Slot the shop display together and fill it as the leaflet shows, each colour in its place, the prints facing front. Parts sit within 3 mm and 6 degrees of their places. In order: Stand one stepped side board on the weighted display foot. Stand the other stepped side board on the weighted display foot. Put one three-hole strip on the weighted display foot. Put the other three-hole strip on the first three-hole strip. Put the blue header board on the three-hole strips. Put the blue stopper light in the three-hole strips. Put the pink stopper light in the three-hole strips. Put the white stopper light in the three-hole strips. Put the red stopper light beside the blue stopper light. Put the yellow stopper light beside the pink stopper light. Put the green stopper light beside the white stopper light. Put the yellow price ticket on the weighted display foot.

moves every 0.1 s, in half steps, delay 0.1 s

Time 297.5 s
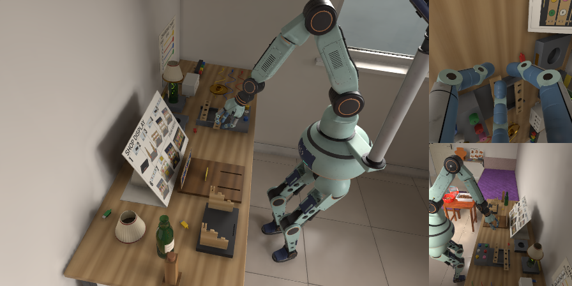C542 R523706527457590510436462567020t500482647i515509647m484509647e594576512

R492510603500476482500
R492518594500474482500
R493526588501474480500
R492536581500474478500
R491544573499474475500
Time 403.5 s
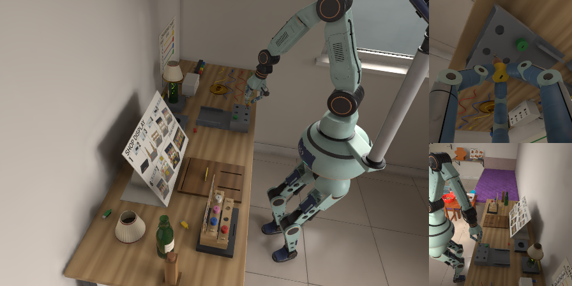C542 R558699563480598510403479509018t500483646i515508646m486509646e610568525

R486496393504490506500
R485496395501490507500
R485496395498492508500
R485496395494492508500
R485496395492494507500
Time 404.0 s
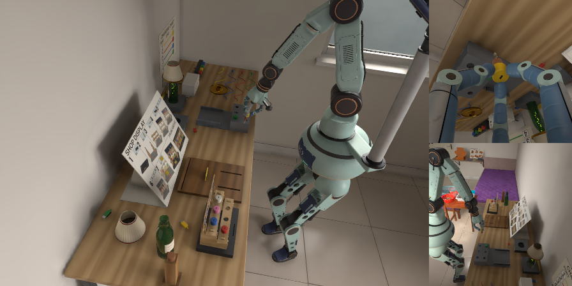C542 R554698534473596510404473500018t500483646i515509646m485509646e614565512

R483496394490496506500
R483496394488496505500
R483496394487496505500
R482494391487498503500
R481494393487500500500
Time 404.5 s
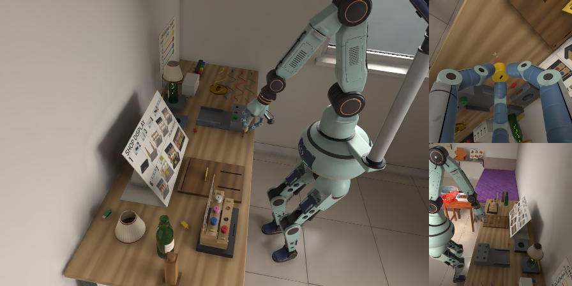C542 R549697505468595500405468499018t500483646i515509646m485509646e616564505

R481496393486500497500
R482498391487500496500
R482496391489502495500
R482496391492502494500
R482498391495502493500
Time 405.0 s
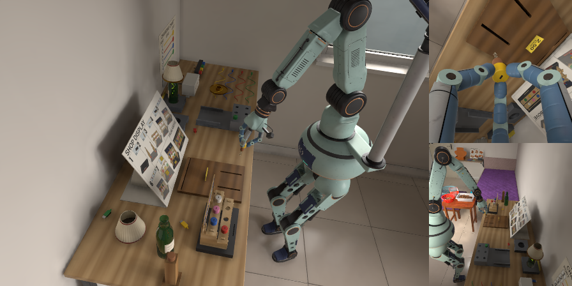C542 R545696475471595491404471503018t500483646i515509646m485509646e612566498

R483498394496504494500
R483498394498504495500
R481498393500504496500
R481498393502504496500
R484498392505504498500
